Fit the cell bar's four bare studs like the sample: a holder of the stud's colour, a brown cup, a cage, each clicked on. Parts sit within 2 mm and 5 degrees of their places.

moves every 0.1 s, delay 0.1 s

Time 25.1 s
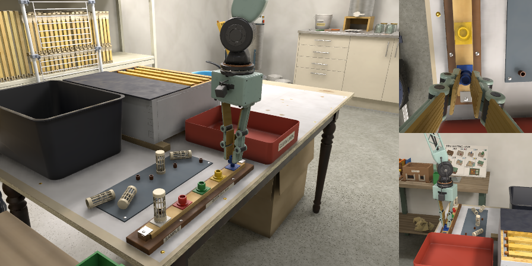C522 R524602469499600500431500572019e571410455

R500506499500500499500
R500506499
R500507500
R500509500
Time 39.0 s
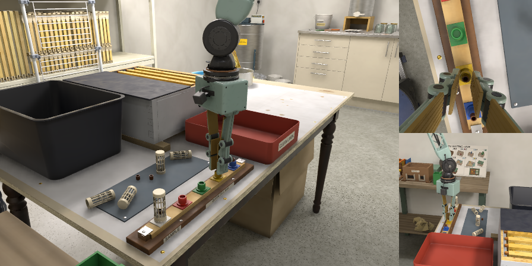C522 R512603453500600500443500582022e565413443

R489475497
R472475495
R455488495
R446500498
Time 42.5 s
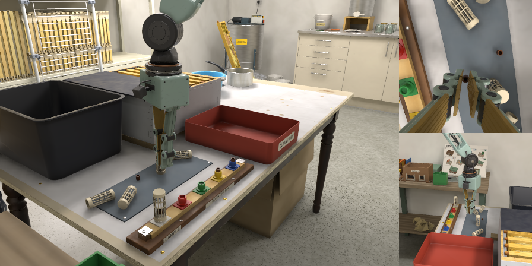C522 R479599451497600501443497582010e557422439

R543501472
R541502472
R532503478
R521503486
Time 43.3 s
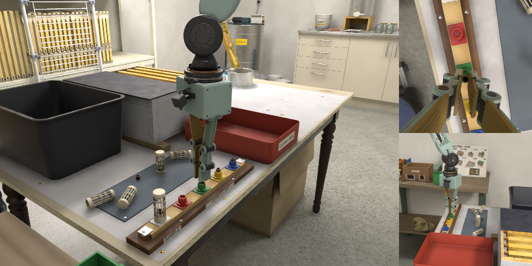C522 R500600437499600500443500582010e563414432

hold
hold
R499503500
R499505499
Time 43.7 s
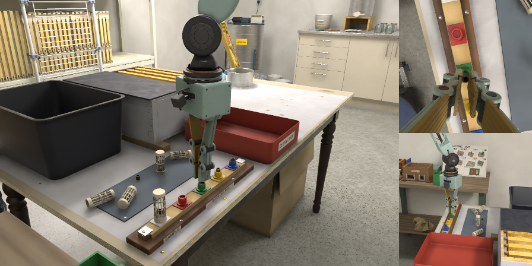C522 R500600437499600500443500582010e562415432

R500506499
R500506500
R500508500
R500509500
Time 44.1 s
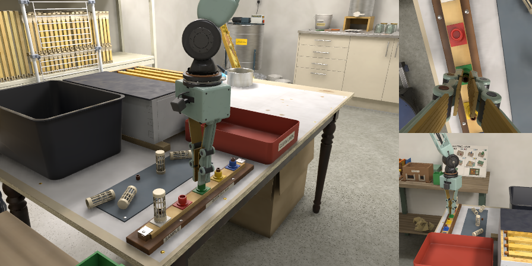C522 R500602436500600500443500582010e561417432

R500507500
hold
hold
R500503500500500500511
R500500500
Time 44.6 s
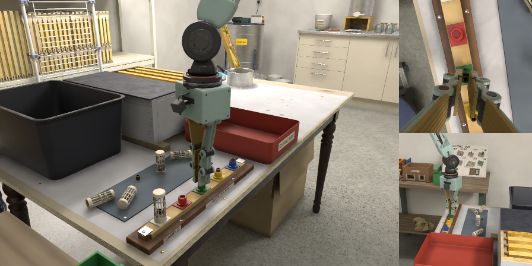C522 R500603436500600500443500582010e561417432

hold
R500498500
hold
hold
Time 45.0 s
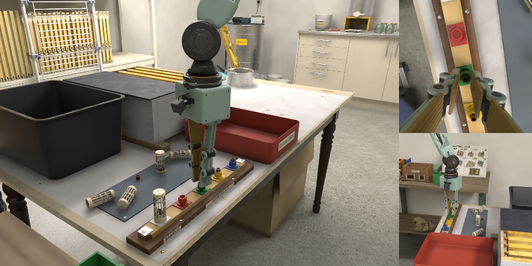C522 R500603436499600500443500582022e561417432

hold
hold
R498486501
R493474503
R477479512
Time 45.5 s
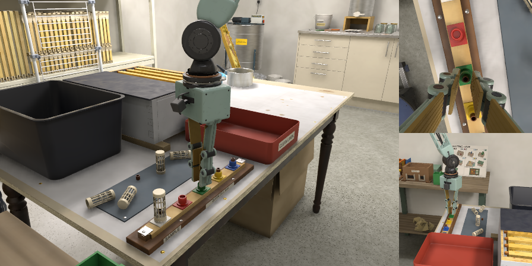C522 R500599437499600500443500582022e563413432

R460496521
R450509527
R450510527
R449512528
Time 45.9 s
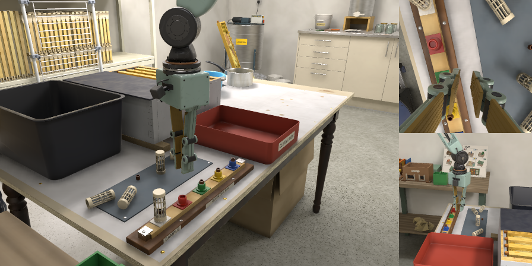C522 R486596444501600499443501582022e559420436

R450514527
R450514527
R452514526
R462512520
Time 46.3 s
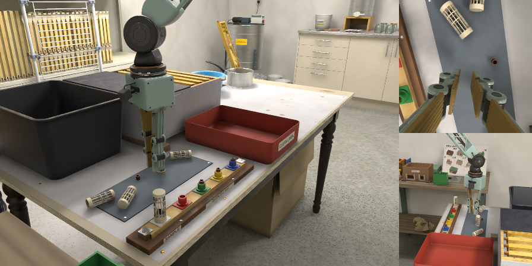C522 R463602456502600499443502582022e547440444

R474509513
R487504507
hold
hold
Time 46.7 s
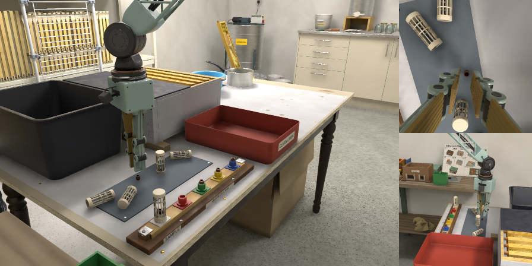C522 R454605461501600499443501582022e544447446

R500500500
hold
hold
R500509500
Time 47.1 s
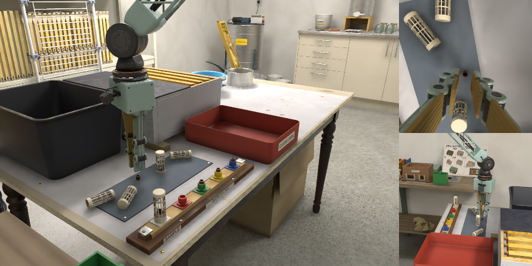C522 R454605461500600500443500582022e544446446

R500517500
R499521500
R499515500501500500478
R500508500
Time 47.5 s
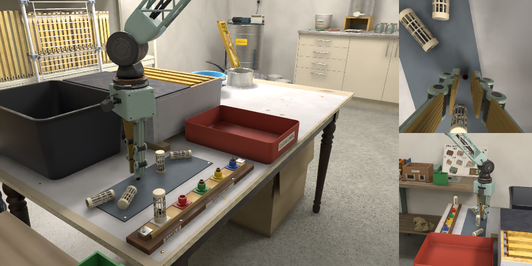C522 R454611461500600500443500582022e542451446

hold
R501501500
hold
hold
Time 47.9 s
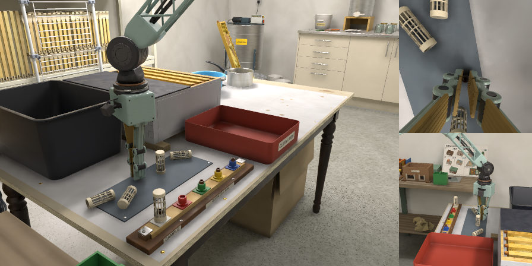C522 R454613461500600501443499582010e542451446

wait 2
R507493491
R515484481
R524477471
R530478464
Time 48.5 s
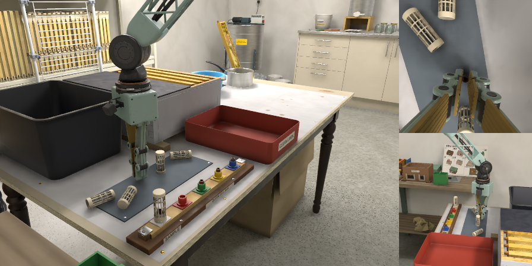C522 R458608456498600501443499582010e546442441

R533482461
R534483460
R534485460498500497500
R534487460
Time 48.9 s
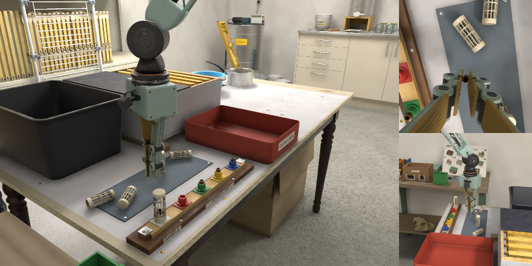C522 R472601440498600501443498582010e553427431

R534491460
R533495460
R525502470
R516507482
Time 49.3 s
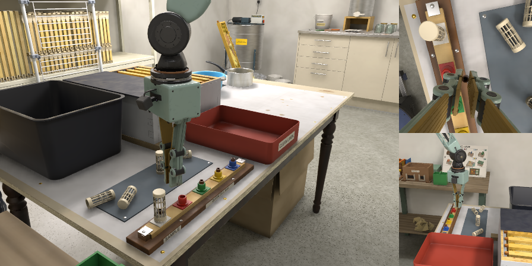C522 R486598424499600501443499582010e559419421

R507508493
hold
hold
R499500500
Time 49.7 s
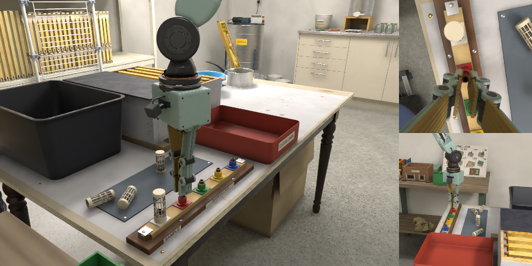C522 R489600421500600500443500582010e558420421

hold
hold
R500503499
R500505499501500501500
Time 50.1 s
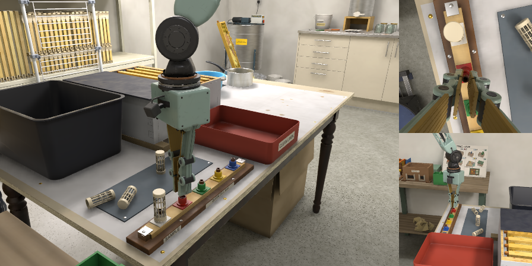C522 R488600420500600500443501582010e558420421

R499506499
R500505500
R500507500
R499508500
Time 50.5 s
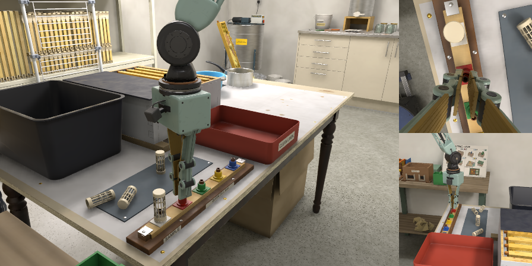C522 R488602420500600500443499582010e557421420

R499508500
hold
hold
R500503500500500500511
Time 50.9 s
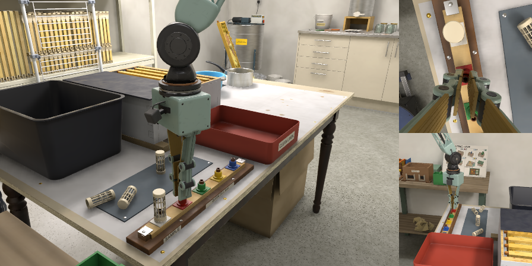C522 R488603420500600500443500582010e557422420

R500501500
R500500499
hold
hold
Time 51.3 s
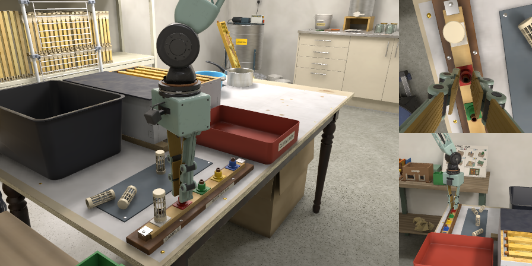C522 R488603420500600501443499582022e557422420

hold
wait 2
R498485501
R493474502499499501500
R475478507497498504500
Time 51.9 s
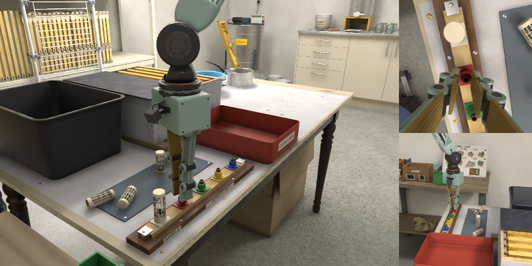C522 R488599420499600500443499582022e559418420

R455496512495498507516
R445508514492497510500
R445509514489497513500
R448510515489497515500
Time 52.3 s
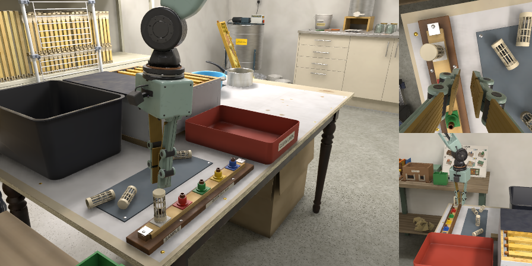C522 R470597424490599492440500580027e555424429

R450510515489497515500
R449511514490497514500
R447512514491498513500
R456511511494499509500
